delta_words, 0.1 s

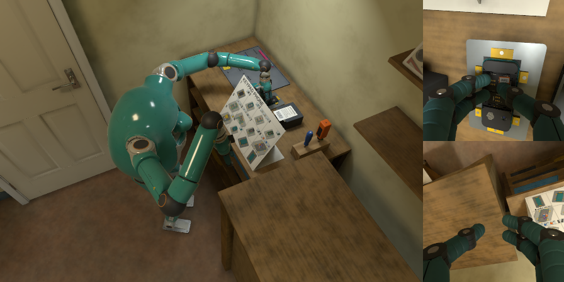R 38 1039 652, 26 97 -1, -13 4 99, 22, tips 0 -20 145, 12 19 146, -12 19 147. L 278 1415 1289, 11 97 -20, -44 23 87, 7, tips 0 13 145, 12 -12 146, -12 -12 146. Base. Camera 2275, -2 82 58, 100 3 0

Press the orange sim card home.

R right 0 open 1t500500500i500499500m500500500 L down 2 cw 2 open 1t500500500i500500500m500500500 B500500500
